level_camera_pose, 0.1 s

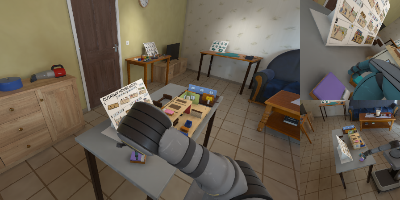R -47 592 572, 0 100 0, 10 0 99, 72, tips 13 -3 104, 20 82 106, 5 81 105. Base. Camera 637, 1 46 89, 100 -2 0
R488648393500600500510500599072t500500500i500500500m500500500 B500500500

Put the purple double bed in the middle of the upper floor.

R488649393500600500510500599072
